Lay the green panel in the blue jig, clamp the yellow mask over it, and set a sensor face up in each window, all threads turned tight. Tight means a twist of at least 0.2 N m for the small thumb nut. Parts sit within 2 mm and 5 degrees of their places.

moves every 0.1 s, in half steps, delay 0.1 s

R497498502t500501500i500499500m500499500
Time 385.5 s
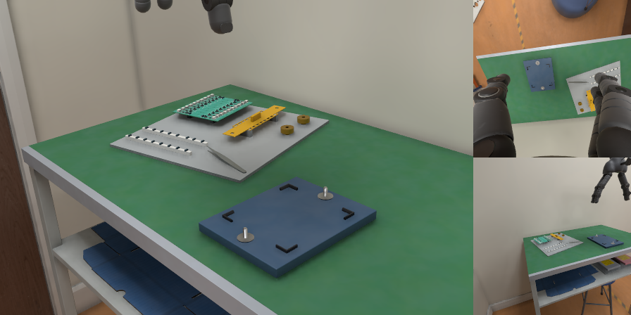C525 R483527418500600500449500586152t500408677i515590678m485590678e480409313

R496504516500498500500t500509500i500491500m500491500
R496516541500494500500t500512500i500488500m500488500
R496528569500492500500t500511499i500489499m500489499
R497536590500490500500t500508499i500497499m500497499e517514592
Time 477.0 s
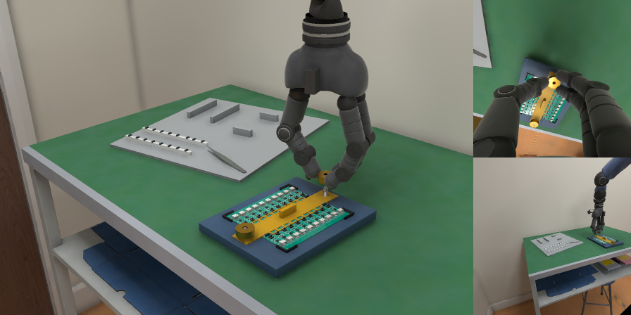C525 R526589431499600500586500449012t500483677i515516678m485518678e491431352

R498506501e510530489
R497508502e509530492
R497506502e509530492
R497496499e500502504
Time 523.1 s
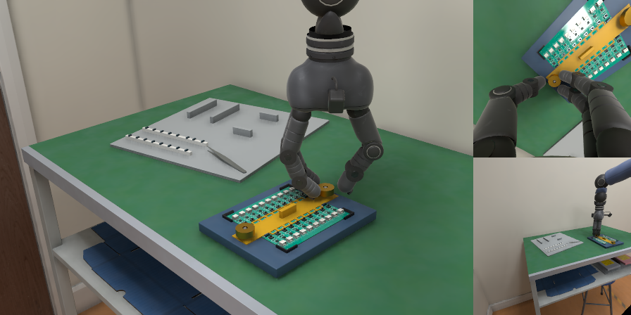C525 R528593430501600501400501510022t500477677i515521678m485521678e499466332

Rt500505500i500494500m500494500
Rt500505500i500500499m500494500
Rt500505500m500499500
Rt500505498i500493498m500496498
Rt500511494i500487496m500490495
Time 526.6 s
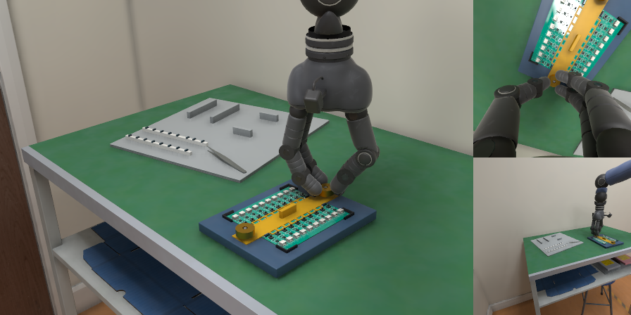C525 R527592429501600501411501545008t500485675i515515678m485517678e499470330

R498498501500496500500
hold
Ri500498500
Rm500493498
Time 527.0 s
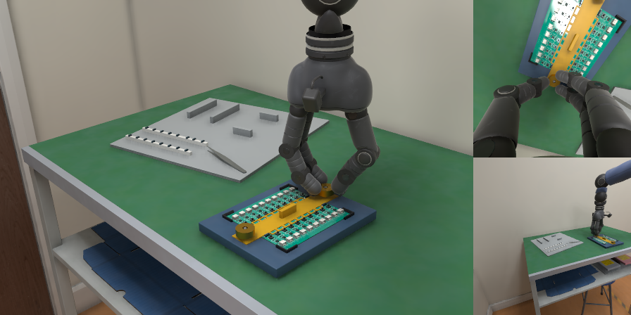C525 R527592429501600500411500546010t500484676i515515677m485517678e499470330

hold
R497496499500500500500
hold
hold
hold
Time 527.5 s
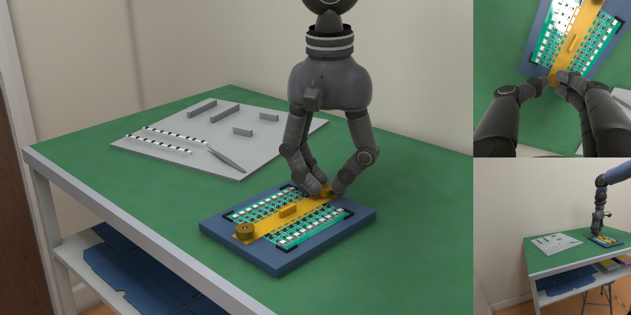C525 R527592429500600500411500546010t500484676i515515678m485517678e499470330

R497496499
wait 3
R498498501m500495498
R498500501t500501500i500499500m500498500
R498502501t500499500i500501500m500501500e500492504
Rt500498500i500502500m500503500e500488507
Rt500496500i500504500m500504500
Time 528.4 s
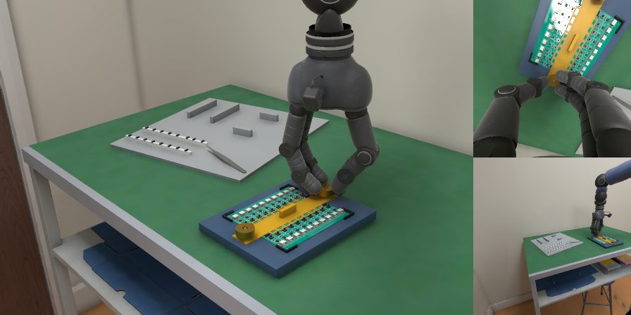C525 R527592429500600501411500546010t500484676i515515678m485516678e499469330

Rt500495500i500505500m500505500
R498500501t500493500i500509500m500507500
Ri500509500m500506500
Rm500503500
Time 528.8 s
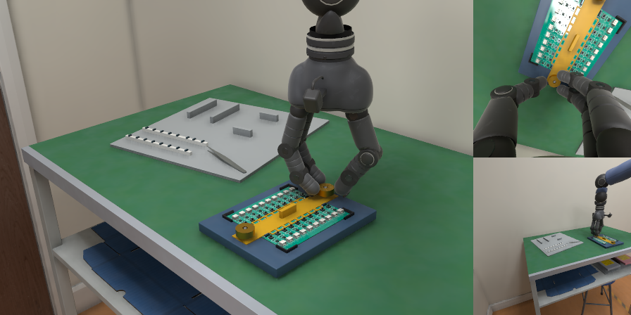C525 R528592429500600500411500546020t500478676i515520678m485521678e499468331

Rt500499501i500501501m500500501
Rm500499500
Ri500498500m500499500
R498494501e500490504
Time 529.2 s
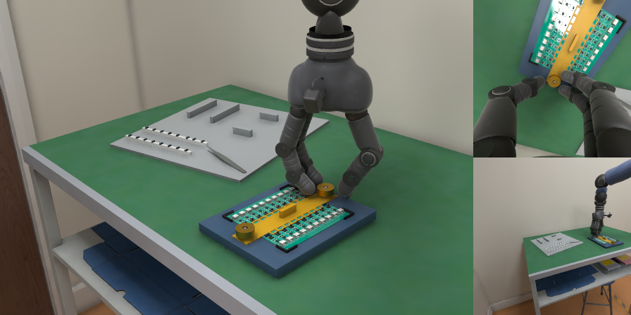C525 R527592429500600500411500546027t500475677i515524678m485524678e499468331

R498482501e500482500
R497468502e499482503
R496458500e499484494
R498454501e498480497
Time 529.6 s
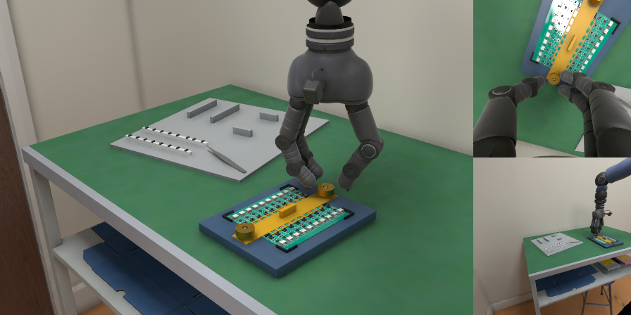C525 R527589429501600500411500546026t500475677i515524678m485524678e498465331

R498466501
hold
hold
hold
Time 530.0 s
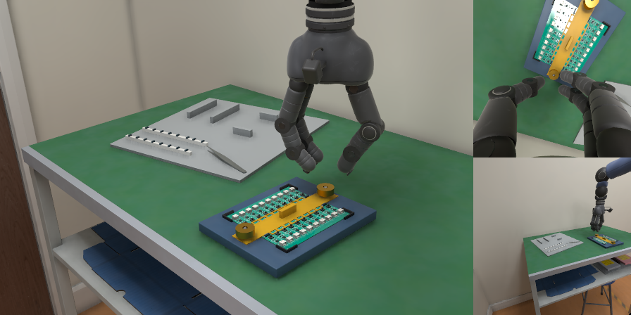C525 R527583429501600500411500546026t500475677i515524678m485524678e498461330

hold
R497496499t500492503i500508503m500508503
Rt500476506i500528506m500528506
Rt500450504i500545504m500548504
Rt500444497i500556497m500550498
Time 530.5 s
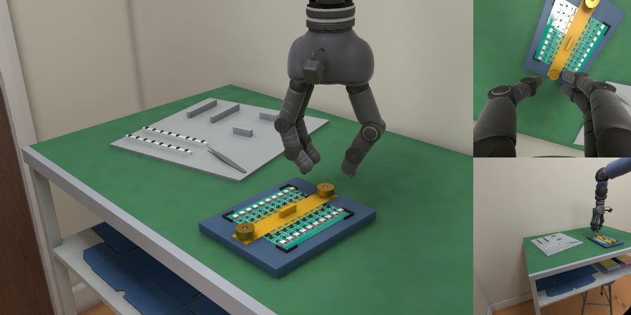C525 R528583429500600500411500546045t500466680i515533681m485533682e498461330

Rt500457494m500541494
Rt500479494i500523494
Rt500492497i500508497
hold
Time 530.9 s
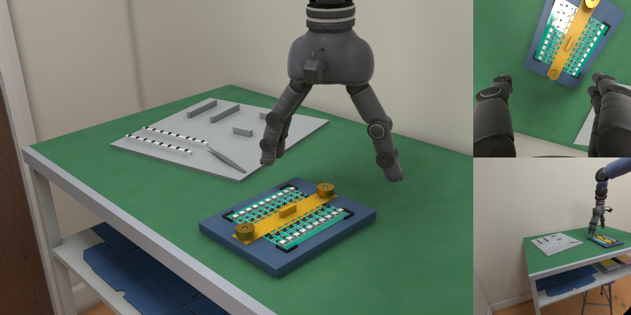C525 R528583429500600500411500546152t500409677i515588678m485589679e498461330

R495498503t500503500i500497500m500498500
R483498515502488499500t500512500i500488500m500489500
R467496531500474500500t500512500i500488500
R450496550499462498500t500510499i500489500m500490499
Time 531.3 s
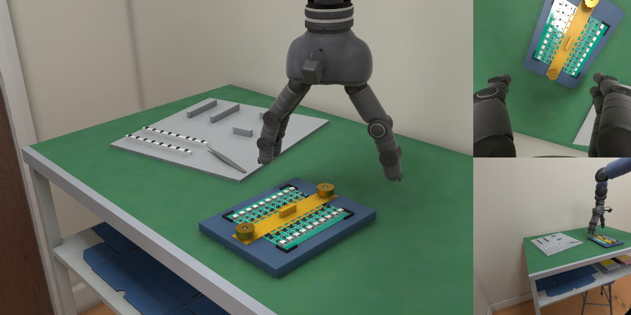C525 R526584431501600501409500541143t500416677i515581679m485582679e498461332

R439496561499454498500t500508499i500489500m500491499
R433498567500448500500t500506500i500489500m500490500
R429496569500444500500t500506500i500489500m500489500e496486565
R429498569500444500500t500507500i500489500m500489500
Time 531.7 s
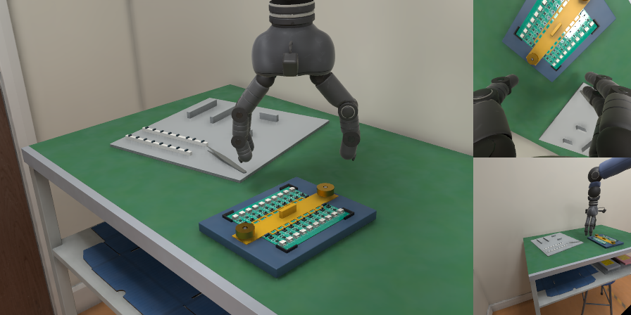C525 R515583442501600501401501513123t500425677i515569678m485572678e498460340

R428496570498444501500t500507500i500489500m500489500
R429498572498444501500t500508500i500489500m500489500
R430500571500444500500t500508500i500488500m500489500
R440518560500448500500t500509500i500488497m500489500e488500567
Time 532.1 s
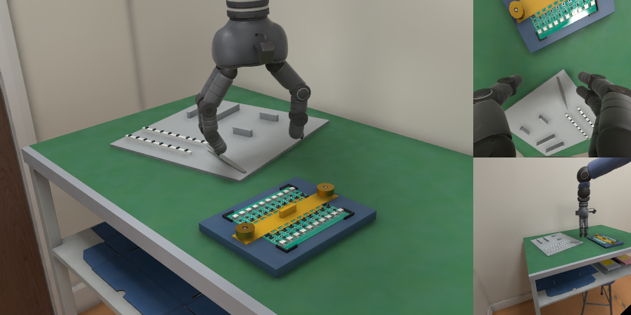C525 R501583457501600500404501472101t500434677i515556678m485559678e497457356

R451534547500454500500t500509500i500488491m500488495
R471542529501470502500t500509500i500488486m500488490
R486540513t500509500i500488486m500487484
R498526501t500510496i500489491m500489487
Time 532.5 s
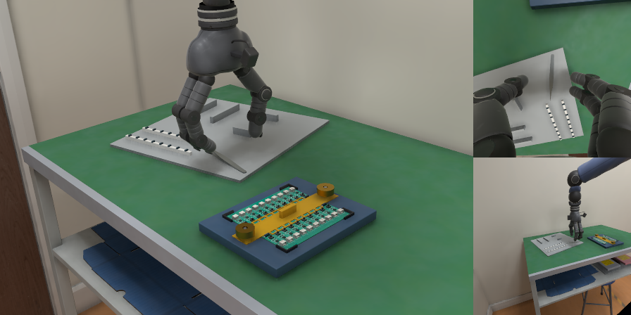C525 R491591467500600500418500443071t500446677i515538667m485541671e495459368

Rt500512490i500490496m500489492
R497496499t500512485i500492498m500490497
R496496500t500512486i500494499m500490499
Rt500510491i500494499m500494499
